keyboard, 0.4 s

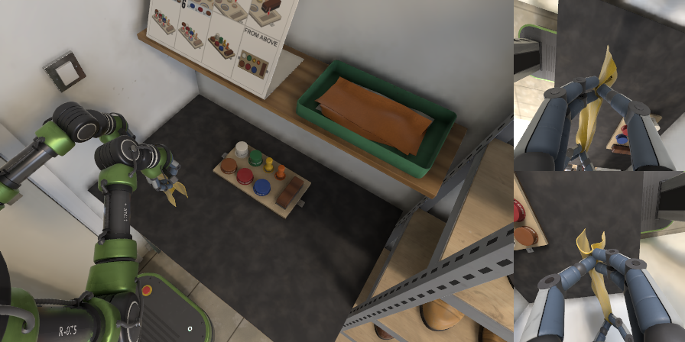R -253 794 446, 0 100 1, -65 1 -76, 0, tips 0 -13 143, 12 -1 144, -12 0 145. L -390 795 551, 0 100 1, 43 -1 90, 0, tips 0 5 146, 12 -9 146, -12 -7 147. Base. Camera 991, 1 85 52, 100 -1 0

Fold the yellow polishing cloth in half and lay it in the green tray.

R> d30 r46 s13 e1 l1 L> d30 r46 s13 e2
